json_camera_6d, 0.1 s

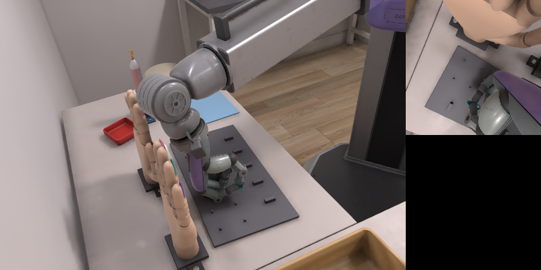R 73 91 653, 89 27 36, -43 76 49, 0, tips 18 39 104, 19 55 103, 7 34 78, -8 30 71, -17 31 63. Base. Camera 1312, -11 -78 -61
{"arm": {"position": [0.073, 0.091, 0.653], "rotation": [0.140, 0.593, -0.793, -0.429, 0.758, 0.491], "gripper": 0.000, "thumb": [0.018, 0.039, 0.104], "index": [0.019, 0.055, 0.103], "middle": [0.007, 0.034, 0.078], "ring": [-0.008, 0.030, 0.071], "little": [-0.017, 0.031, 0.063]}, "base": [0.000, 0.000, 0.000]}

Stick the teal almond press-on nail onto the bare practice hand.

{"arm": {"position": [0.073, 0.089, 0.652], "rotation": [0.140, 0.592, -0.793, -0.429, 0.758, 0.491], "gripper": 0.000, "thumb": [0.017, 0.038, 0.104], "index": [0.019, 0.056, 0.103], "middle": [0.007, 0.034, 0.078], "ring": [-0.009, 0.030, 0.070], "little": [-0.017, 0.031, 0.062]}, "base": [0.000, 0.000, 0.000]}
